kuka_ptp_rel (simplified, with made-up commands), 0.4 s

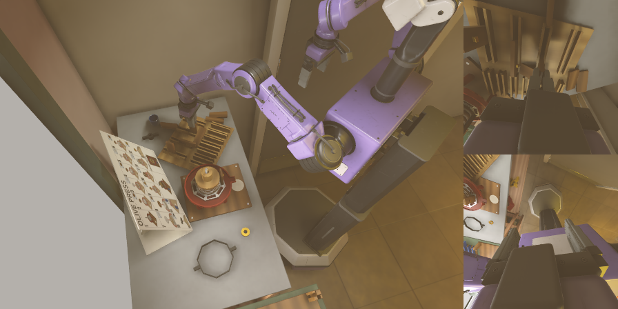R joints 156 14 78 107 4 -100 111, 259 40 432, 0 0 -100, 0 -100 0, 94. L joints 118 1 -8 70 23 -59 29, 600 303 99, -3 1 -100, 39 -92 -2, 8. Torso joints 799. Base. Camera -37 732 1085, 35 -38 -86, -71 -70 2

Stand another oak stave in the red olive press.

R: PTP_REL {A1 0.07, A2 0.08, A3 0.04, A4 0.11, A5 0.02, A6 0.03, A7 0.04}
L: PTP_REL {A1 1.60, A2 -0.09, A3 -0.04, A4 0.82, A5 0.11, A6 -0.89, A7 0.33}
L: GRIP(0.0)
